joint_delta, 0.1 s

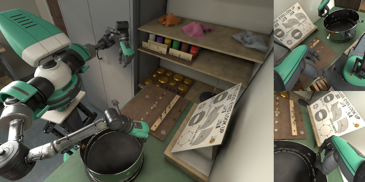R joints 99 50 -88 96 86 -61 16, 559 -147 207, 1 0 -100, 85 53 0, 2, tips 17 33 107, 19 57 108, 6 44 63, -10 42 56, -22 42 51. L joints 73 78 -32 121 114 -95 18, 327 237 324, -26 -10 -96, -80 58 15, 17, tips 15 -24 124, 15 -69 125, 7 -43 74, -10 -41 66, -21 -39 59. Torso joints 346. Base. Camera 656 -498 833, -22 70 -68, 95 30 0

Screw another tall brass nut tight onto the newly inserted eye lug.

R500500500499500499499498t501506497i501495497m500500500r500499501l501500500 L500499500500500501501501t500499500i500500500m500500499r500500500l500500500
